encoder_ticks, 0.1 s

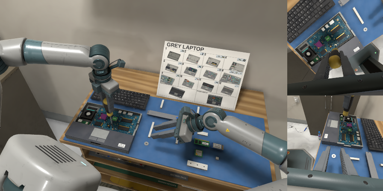R joints 84 75 -87 131 -66 42 -35, 467 -183 940, 15 78 -61, 98 -19 -1, 32. L joints 117 19 -104 104 114 -80 40, 539 25 998, 0 0 -100, -64 -77 0, 29. Torso joints 608. Base. Camera -56 -180 1696, 69 6 -72, 8 -100 0
3005,2900,1054,3543,1294,2525,1653,32,3381,2264,859,3229,3341,1143,2501,29,608,0,0,2048

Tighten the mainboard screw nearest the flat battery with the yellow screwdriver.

3006,2900,1054,3543,1295,2526,1654,32,3341,2271,909,3223,3313,1098,2109,20,607,0,0,2048
